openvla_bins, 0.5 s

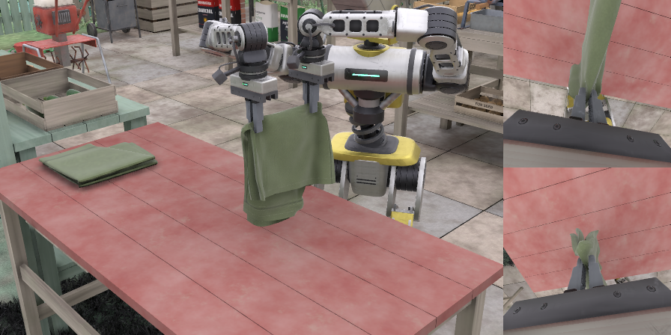R 9 -96 1451, 4 92 40, -66 -27 70, 7. L 149 -152 1567, 3 92 40, -66 -28 69, 7. Base. Camera 1609, -3 -91 -40

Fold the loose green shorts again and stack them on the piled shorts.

128 128 127 128 126 127 12 129 128 128 128 128 128 14 90 126 150
